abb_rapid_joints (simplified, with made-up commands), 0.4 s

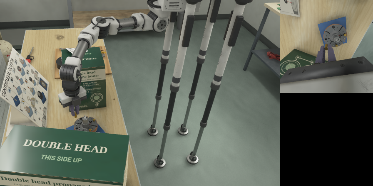R joints -20 96 -103 56 -77 83 136, 690 492 183, -1 0 -100, -87 -49 1, 11. Torso joints 678. Base. Camera 556 1378 1035, -14 -76 -64, -99 13 6
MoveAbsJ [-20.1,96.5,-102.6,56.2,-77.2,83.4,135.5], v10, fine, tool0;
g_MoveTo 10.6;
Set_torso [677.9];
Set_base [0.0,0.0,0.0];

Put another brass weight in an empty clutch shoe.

MoveAbsJ [-20.9,91.8,-105.0,54.9,-79.6,79.0,135.5], v200, fine, tool0;
g_MoveTo 0.3;
Set_base [0.1,-0.1,0.0];
